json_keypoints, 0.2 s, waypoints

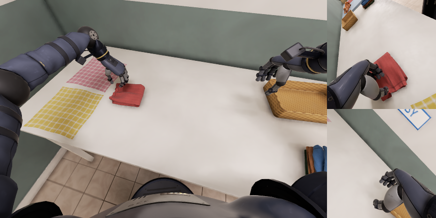R 415 -377 243, 0 0 -100, 99 -13 0, 51, tips 15 14 124, 21 79 125, 4 79 125, -12 80 121, -28 82 109. L 626 189 94, 7 24 -97, 27 93 25, 30, tips 15 -24 125, 21 -69 125, 4 -69 125, -13 -70 121, -27 -72 109. Base. Head -5 55. Camera 122 -6 559, 57 -5 -82, -9 -100 0
{"right": {"points": [414.4, -377.4, 362.8, 379.6, -372.7, 242.8, 449.5, -381.6, 242.8], "thumb": [15.1, 13.9, 124.0], "index": [21.1, 79.5, 125.4], "middle": [4.0, 79.3, 125.2], "ring": [-12.5, 79.7, 121.3], "little": [-27.9, 82.0, 108.8]}, "left": {"points": [617.8, 160.7, 210.4, 632.6, 212.5, 100.2, 619.3, 165.7, 87.9], "thumb": [15.2, -24.2, 124.5], "index": [20.7, -69.2, 125.1], "middle": [4.0, -69.5, 125.0], "ring": [-12.6, -69.8, 121.3], "little": [-27.5, -72.0, 108.9]}, "base": [0.0, 0.0, 0.000], "head": [-0.086, 0.959]}

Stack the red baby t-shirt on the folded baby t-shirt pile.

{"right": {"points": [414.4, -377.7, 362.6, 379.5, -373.0, 242.6, 449.6, -381.9, 242.6], "index": [21.0, 79.5, 125.4], "middle": [4.1, 79.8, 125.1], "ring": [-12.5, 79.8, 121.2], "little": [-27.8, 82.1, 108.7]}, "left": {"points": [608.7, 120.7, 211.8, 624.3, 173.8, 102.4, 611.1, 127.3, 89.4], "thumb": [15.3, -24.2, 124.1], "index": [20.6, -69.2, 125.1], "middle": [4.0, -70.2, 125.5], "ring": [-12.6, -69.7, 121.3], "little": [-27.4, -71.8, 108.9]}, "base": [0.3, 0.0, 0.001], "head": [-0.088, 0.959]}
